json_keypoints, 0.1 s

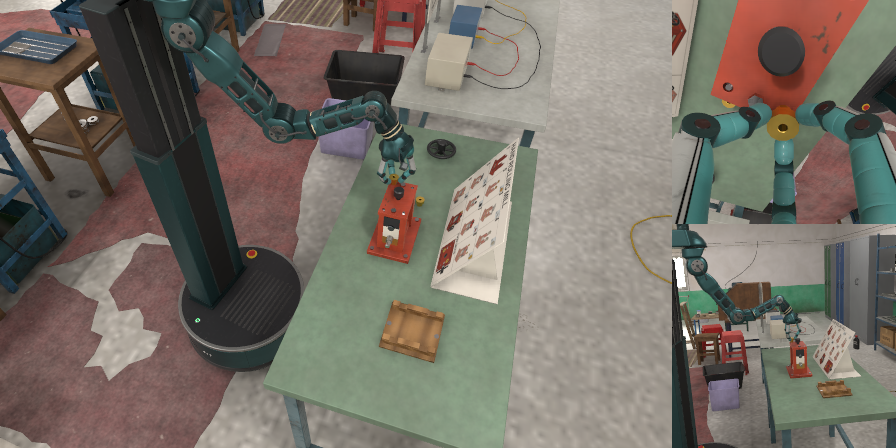R 570 189 207, 0 0 -100, -99 -11 0, 26, tips 0 -21 153, 18 10 152, -19 11 152. Base. Camera 958 -838 1233, -33 57 -75, 88 48 -2
{"arm": {"points": [569.6, 189.2, 326.9, 592.6, 191.7, 206.9, 546.6, 186.6, 206.9], "thumb": [0.0, -21.5, 152.8], "index": [18.1, 10.4, 152.3], "middle": [-19.0, 11.0, 152.2]}, "base": [0.0, 0.0, 0.000]}

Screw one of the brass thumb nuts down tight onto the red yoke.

{"arm": {"points": [569.4, 189.5, 326.0, 584.3, 187.1, 206.0, 554.1, 191.9, 206.0], "thumb": [0.0, -15.5, 149.8], "index": [12.1, 6.4, 149.3], "middle": [-13.0, 7.0, 149.2]}}
